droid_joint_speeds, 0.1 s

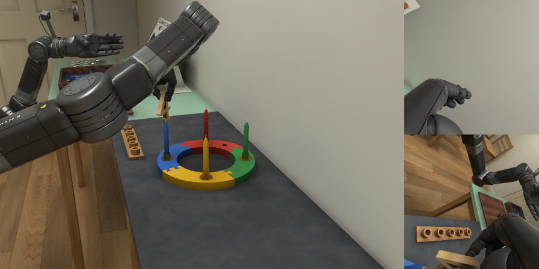R joints 133 26 -89 50 143 -100 -94, 617 -128 976, 20 22 -95, -60 80 6, 1, tips 15 35 124, 16 58 125, 7 45 63, -10 43 56, -22 42 51. L joints 66 45 -1 121 70 -55 99, 569 202 1072, 29 -95 9, -96 -29 -1, 96, tips 15 12 123, 21 -106 124, 4 -106 125, -13 -107 122, -28 -104 102. Torso joints 79. Camera 244 -996 1255, 45 81 -38, 87 -49 0

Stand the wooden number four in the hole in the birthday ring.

[0.08, 0.08, -0.01, -0.07, -0.15, 0.32, 0.49, 1.00, 0.000, 0.000, 0.000, 0.000, 0.000, 0.000, 0.000, 0.000, 0.000, 0.000, 0.000, 0.000, 0.000, 0.000, 0.000, 0.00, 0.00, 0.00, 0.00, 0.00, 0.00, 0.00, 0.00, 0.000, 0.000, 0.000, 0.000, 0.000, 0.000, 0.000, 0.000, 0.000, 0.000, 0.000, 0.000, 0.000, 0.000, 0.000, 0.000]
